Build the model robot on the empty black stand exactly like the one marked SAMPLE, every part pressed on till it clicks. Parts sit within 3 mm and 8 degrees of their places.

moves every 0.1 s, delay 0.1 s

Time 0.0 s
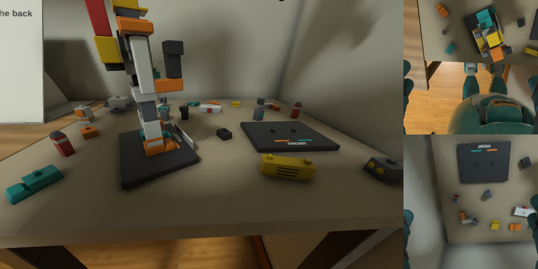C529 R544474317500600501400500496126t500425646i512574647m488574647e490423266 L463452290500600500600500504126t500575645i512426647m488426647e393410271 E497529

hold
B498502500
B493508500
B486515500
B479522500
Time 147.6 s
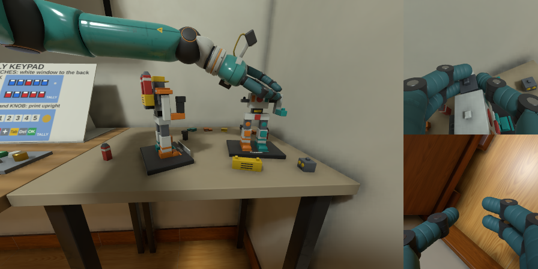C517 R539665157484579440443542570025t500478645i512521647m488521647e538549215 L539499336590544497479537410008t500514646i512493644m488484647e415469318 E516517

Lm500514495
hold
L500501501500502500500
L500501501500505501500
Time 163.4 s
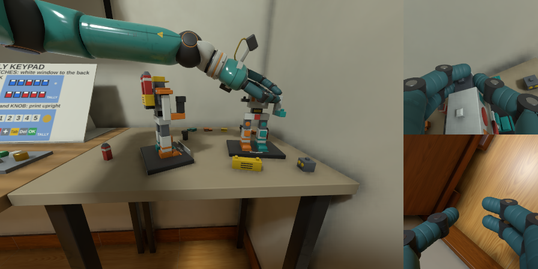C517 R539665157484579440443542571025t500478645i512521647m488521647e538549216 L539500336590544499480539410006t500511644i512493644m488481648e415469318 E516517

L500496501499500499500t500489495m500517494
Lt500491496i500500499m500514496
hold
Lt500489495m500516495
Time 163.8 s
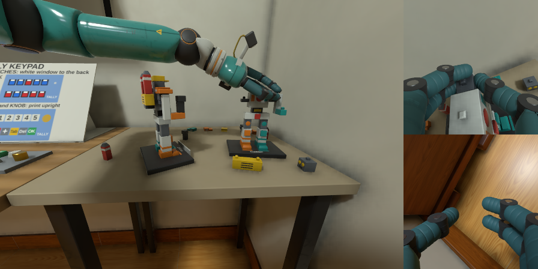C517 R539665157484579440443542571025t500478645i512521647m488521647e538549216 L539500336590543499480539410007t500511644i512493643m488482648e414469318 E516517

Li500501500
Lt500488494i500502500
Lm500517494
L500496500
L500494500
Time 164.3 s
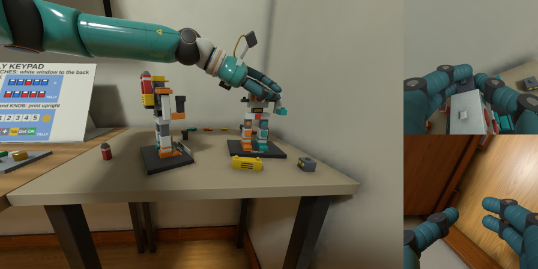C517 R539665157484579440443542571025t500478645i512521647m488521647e538549215 L539499336590543499480539410006t500511644i512494644m488482648e414469318 E516517

Lt500489495i500499500m500515495
hold
hold
L500501500t500490495i500501499
L500504500t500492497i500501500m500511497
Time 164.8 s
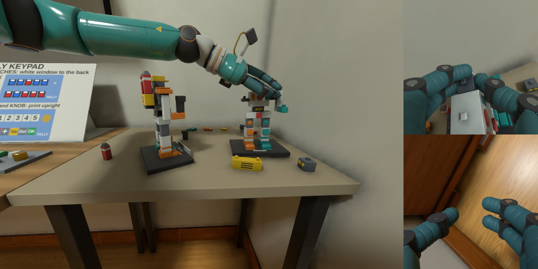C517 R539665157484579440443542571025t500478645i512521647m488521647e538549215 L539498336590543499480539410006t500511644i512493644m488482648e414469318 E516517

L500505500t500497499m500504499
L499505500500500500500t500501500i500499500m500499500
Lt500502500i500498500m500498500
L498502500t500503500i500496500m500497500
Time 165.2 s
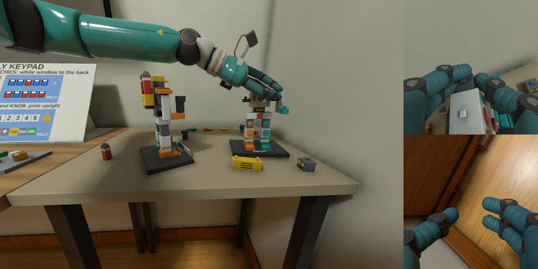C517 R539665157484579440443542571025t500478645i512521647m488521647e538549216 L540499336591542499481539410009t500513645i512492644m488480648e415470318 E516517

L498496500t500504500i500496500m500497499e499493500
L498487502498499501500t500510500i500486501m500493498
L499477505493497501500t500510501i500486502m500496499
L499473510486493501500t500505500i500492502m500501499
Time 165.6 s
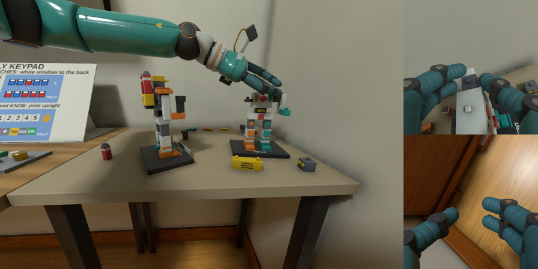C517 R539665157484579440443542571025t500478645i512521647m488521647e538549215 L539494337590543499482535408026t500521645i512481645m488475647e415466318 E516517

L499485516474486502500t500503500i500496501m500502499
L498502520463480503500t500501500m500502500
L498511521459477503500e508491502
L499513520459476503500e507489501
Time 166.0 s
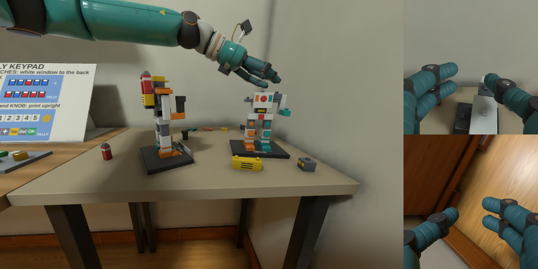C517 R539665157484579440443542570025t500478645i512521647m488521647e538549216 L539492345588547501509485402030t500524645i512478646m488476647e417461319 E516517

L499513519459475502500e510490502
L499513519460475502500
L498514519460474502500
L498514518460474501500
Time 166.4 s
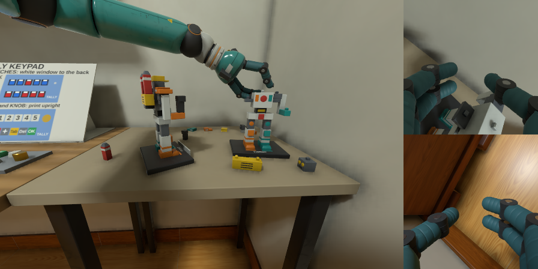C517 R539665157484579440443542571025t500478645i512521647m488521647e538549216 L538498354586551504542434438030t500524645i512477646m488477647e421457320 E516517

L498514518460473501500
L498514519461472501500
L499513519462472500500
L499514519461472500500
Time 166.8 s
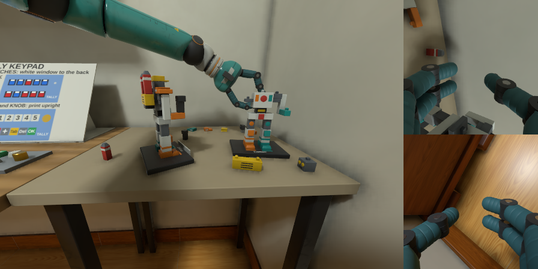C517 R539665157484579440443542571025t500478645i512521647m488521647e538549216 L537504362583555507555417506030t500524645i512477646m488477647e426456320 E516517

L499514518462471499500e516492501
L498513518463470499500
L498513518463470499500
L499514518463470499500
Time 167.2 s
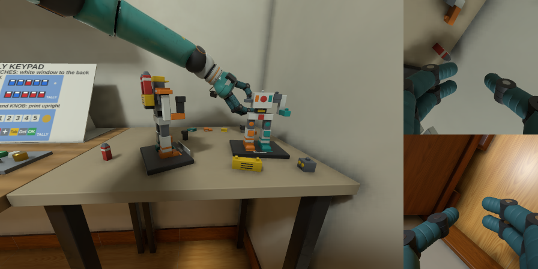C517 R539665157484579440443542570025t500478645i512521647m488521647e538549215 L536511370580559510536440571030t500524645i512477646m488477647e433453321 E516517

L499514519464470498500
L499513518466471498500
L499512516471475498500
L499511515478479498500
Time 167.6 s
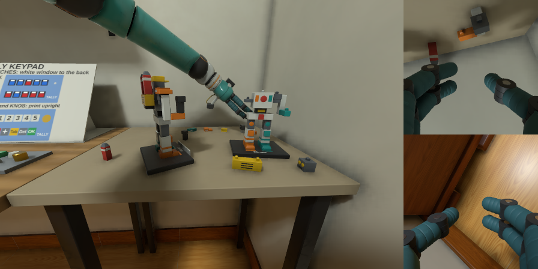C517 R539665157484579440443542571025t500478645i512521647m488521647e538549215 L536516378577563512497484599030t500524645i512477646m488477647e441454321 E516517

L498512514485486499500
L499509513492493500500
L499506507497497500500
hold
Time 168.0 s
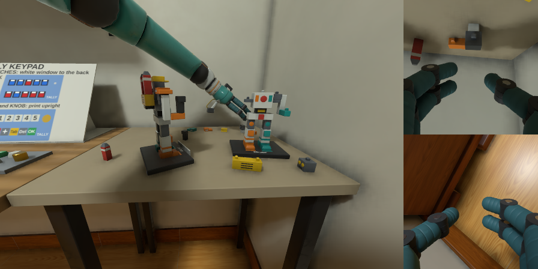C517 R539665157484579440443542570025t500478645i512521647m488521647e538549215 L535521383575564513483500599030t500524645i512477646m488477647e446458321 E516517

L500500500
L501499500500500500500
hold
L500501500
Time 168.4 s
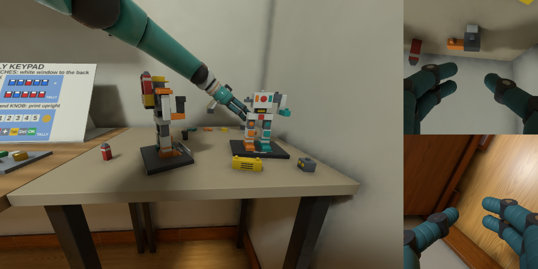C517 R539665157484579440443542571025t500478645i512521647m488521647e538549215 L536520383575564514482500598030t500524645i512477646m488477647e446458321 E516517

L500509500
L500516500
L500520501
L499521500
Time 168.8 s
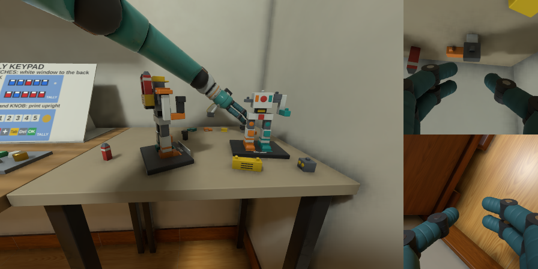C517 R539665157484579440443542570025t500478645i512521647m488521647e538549215 L536525383575564514483500598030t500524645i512477646m488477647e446461321 E516517

L500516500
L500510500
L500505500
L500502500
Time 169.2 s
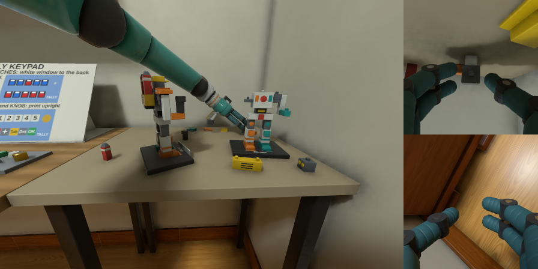C517 R539665157484579440443542570025t500478645i512521647m488521647e538549215 L535531383575564514483500598030t500524645i512477646m488477647e448467321 E516517

hold
Lt500496500i500503500m500505499
Lt500490500i500510500m500506499
hold
Lt500495500i500504500m500505500
